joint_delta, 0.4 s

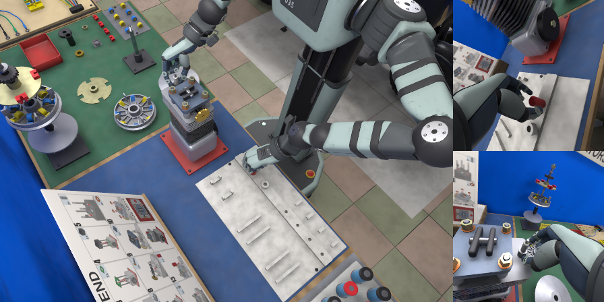R joints 135 5 45 131 54 29 71, 473 -66 223, 29 41 -86, 83 -56 1, 3, tips 3 30 102, 15 53 105, 5 37 53, -9 36 46. L joints 100 58 36 129 9 36 -79, 388 190 45, 0 0 -100, -87 49 0, 18, tips 13 -18 104, 13 -61 106, 5 -37 63, -8 -34 55. Torso joints 825. Base. Camera 723 452 880, -31 -37 -88, -80 59 4

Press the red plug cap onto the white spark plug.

R517622499511406501265510t508492503i499505500m500500505r500499506 L485496498490481502487500t500500500i500500500m500500501r500500500
